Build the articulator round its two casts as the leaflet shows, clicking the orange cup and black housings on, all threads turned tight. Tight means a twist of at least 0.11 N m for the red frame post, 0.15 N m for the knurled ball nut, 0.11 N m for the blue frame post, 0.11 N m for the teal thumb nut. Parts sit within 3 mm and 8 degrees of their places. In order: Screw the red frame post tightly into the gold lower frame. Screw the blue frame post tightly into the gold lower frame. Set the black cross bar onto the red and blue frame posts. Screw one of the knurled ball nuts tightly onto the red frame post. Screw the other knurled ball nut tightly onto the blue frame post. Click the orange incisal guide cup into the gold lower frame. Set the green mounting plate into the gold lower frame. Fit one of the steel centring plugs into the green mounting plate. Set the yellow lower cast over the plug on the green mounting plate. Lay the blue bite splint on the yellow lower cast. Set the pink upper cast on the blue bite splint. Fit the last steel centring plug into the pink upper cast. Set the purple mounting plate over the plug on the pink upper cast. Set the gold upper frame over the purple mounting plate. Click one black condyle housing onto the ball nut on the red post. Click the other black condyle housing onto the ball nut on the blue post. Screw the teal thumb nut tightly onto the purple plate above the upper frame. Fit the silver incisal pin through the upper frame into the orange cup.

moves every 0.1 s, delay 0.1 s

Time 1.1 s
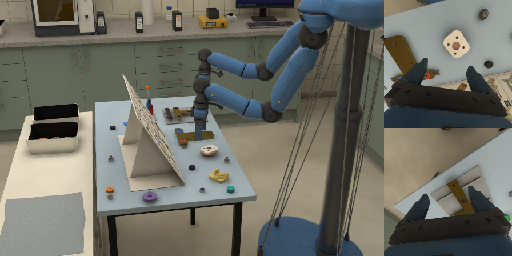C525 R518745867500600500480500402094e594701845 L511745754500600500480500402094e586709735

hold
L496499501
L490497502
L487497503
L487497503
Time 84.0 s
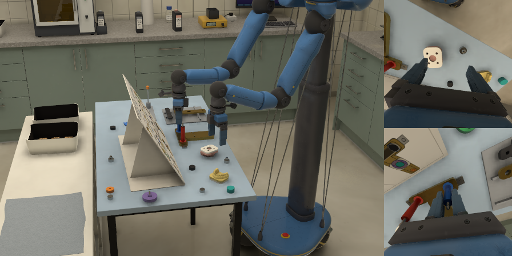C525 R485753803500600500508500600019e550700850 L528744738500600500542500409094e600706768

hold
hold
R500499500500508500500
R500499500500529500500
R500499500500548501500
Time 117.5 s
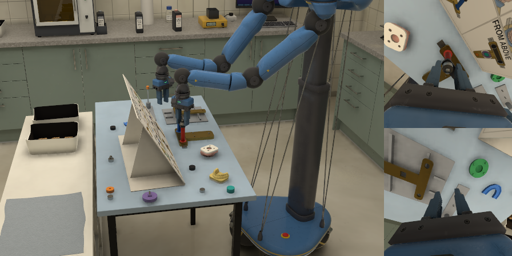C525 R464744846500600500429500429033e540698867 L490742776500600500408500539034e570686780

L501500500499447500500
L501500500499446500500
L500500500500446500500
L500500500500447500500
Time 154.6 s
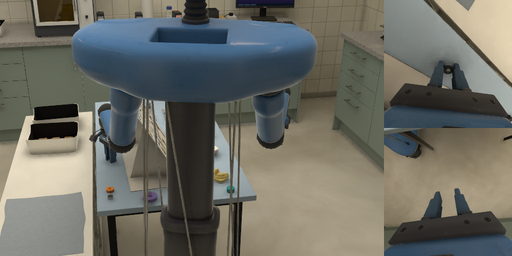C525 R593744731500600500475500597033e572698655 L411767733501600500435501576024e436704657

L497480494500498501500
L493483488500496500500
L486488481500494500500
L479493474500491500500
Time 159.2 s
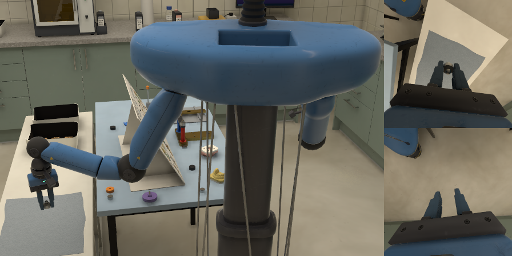C525 R633744730500600500471500596033e619698653 L379750617500600500409500458024e460707609

B497439509
B497438509
B498438509
B497437509
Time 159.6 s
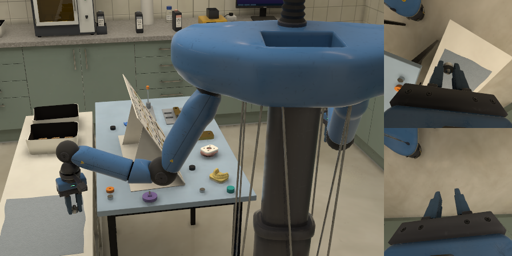C525 R656744729500600500468500595033e644698652 L405750609500600500410500456024e487707604

B497437509
B497438509
B498440508
B498442508
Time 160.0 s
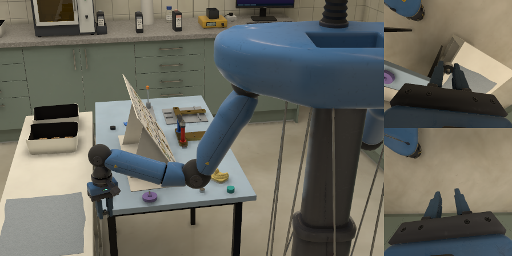C525 R680744730500600500466500594033e670698652 L433750603500600500412500453024e514707600

B498444508
B497447508
B497450508
B498454507
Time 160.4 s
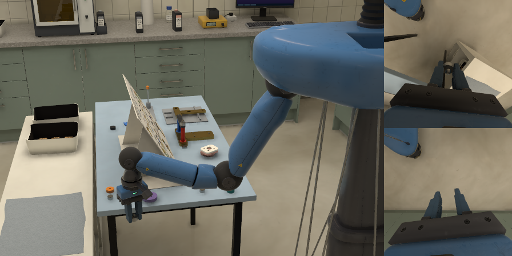C525 R701744731500600500463500593033e692698653 L457750598500600500413500451024e538707597

B499458506
B498462505
B498467505
B499472504
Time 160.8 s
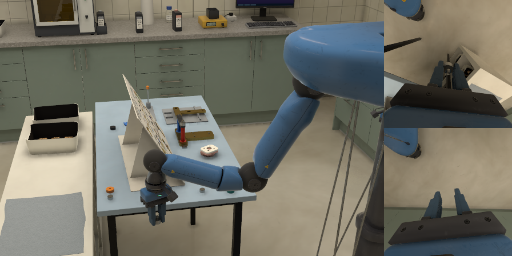C525 R715744732500600500462500592033e705698654 L473750595500600500414500450024e551707596

B499477503
B499483502
B499489502
B500494501
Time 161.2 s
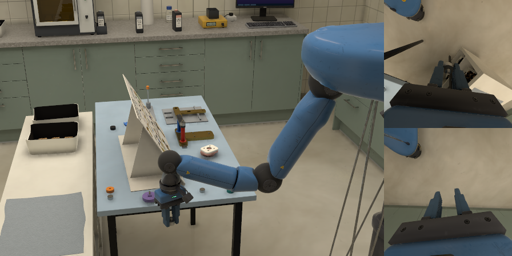C525 R724744732500600500461500592033e715698654 L484750593500600500414500449024e561707595

hold
B503499501
B506499503
B509498504
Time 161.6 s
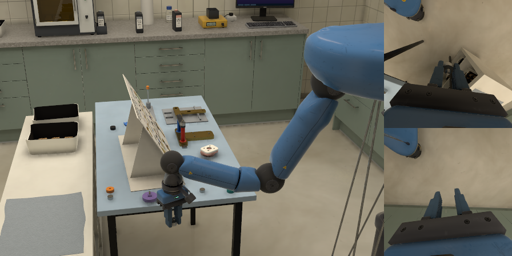C525 R725744733500600500460500592033e716698656 L485750593500600500414500448024e563707595

B511497505
B514496506
B517495507
B520495508
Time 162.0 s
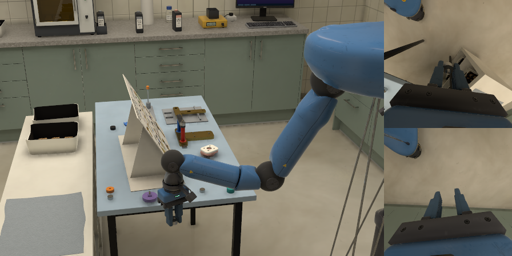C525 R724744740500600500459500591033e716699663 L486750596500600500415500447024e564707600

B522495510
B524494511
B526493511
B529493512
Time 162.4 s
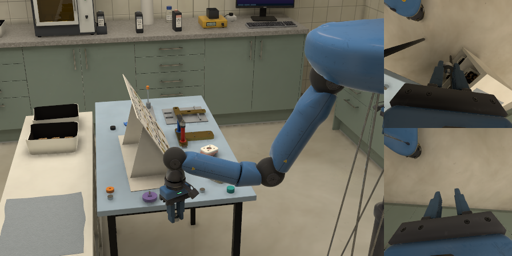C525 R720744753500600500456500590033e715699676 L487750601500600500417500444024e565707608

B531492514
B533492514
B534492515
B535491515
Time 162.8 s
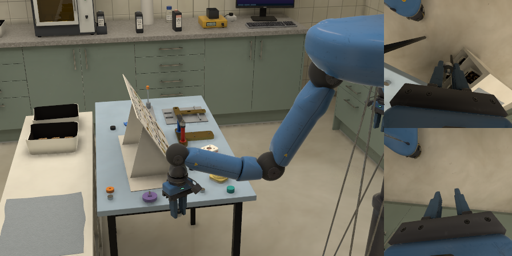C525 R716744769500600500452500588033e713698693 L489750608500600500419500441024e567707618

B537490516
B538491516
B539491517
B539490517
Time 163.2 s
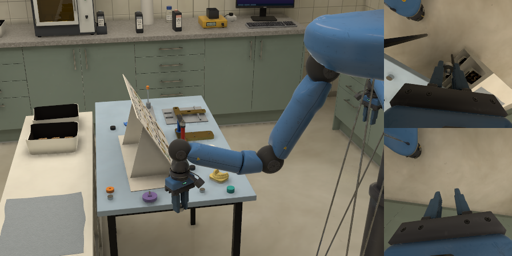C525 R709744789500600500448500585033e710698713 L491750616500600500422500437024e568707631

B540490518
B539490517
B540490517
B539490517
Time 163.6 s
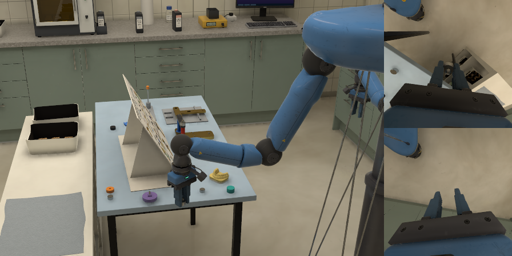C525 R701744810500600500443500582033e706698734 L492750626500600500426500433024e569707644

B539491517
B538491517
B538491516
B536491516
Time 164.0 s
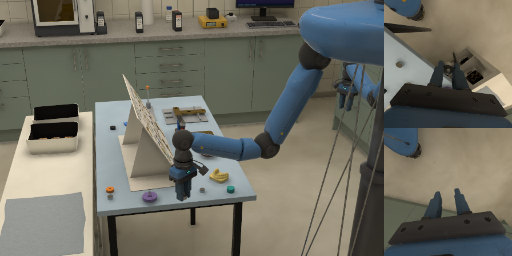C525 R691744829500600500439500579033e701698753 L493750634500600500430500429024e568707657

B535491515
B534491514
B532492514
B530493513
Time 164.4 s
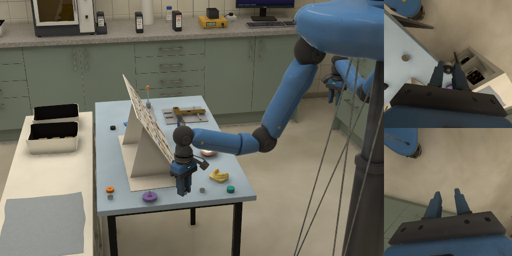C525 R683744846500600500436500576033e696698771 L493750643500600500433500426024e568707668

B528493512
B526493511
B523494511
B521495509
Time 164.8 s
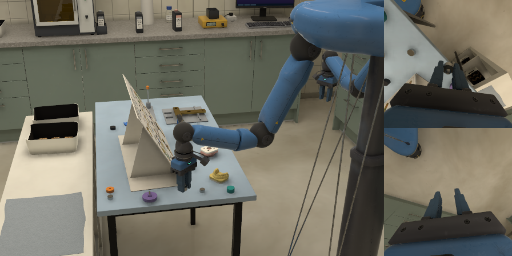C525 R675744860500600500433500574033e691698784 L493750649500600500436500423024e567707677

B519495508
B516496507
B513497506
B510497504
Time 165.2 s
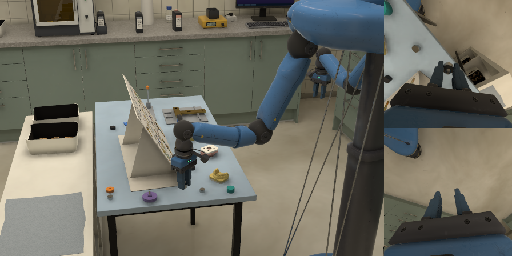C525 R670744868500600500431500572033e688698792 L493750653500600500438500422024e566707682

B507498503
B505499502
hold
hold
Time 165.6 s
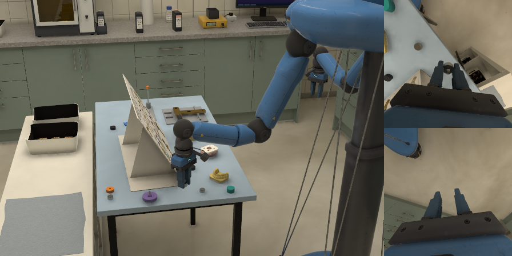C525 R668744871500600500430500572033e687698795 L493750654500600500438500421024e566707684

hold
L500497508500497500500
L499495518500494500500
L498493529500492500500
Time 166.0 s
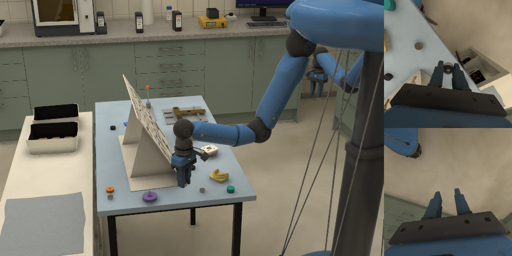C525 R668744871500600500430500572033e687698794 L493750657500600500441500419024e566707685

L498491537500489500500
L498489544500486500500
L498489549500484500500
L497492552500484500500
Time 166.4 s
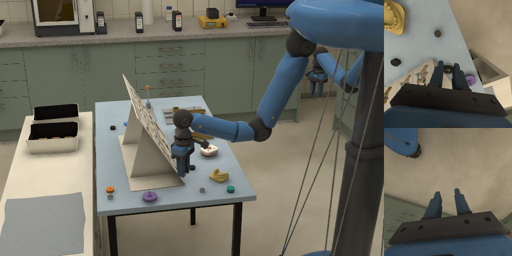C525 R668744871500600500430500572033e687698794 L492745674500600499457499410024e567709692

L497496553501484500500
L497498554501483500500
L497499554501483500500
L497498553501483500500
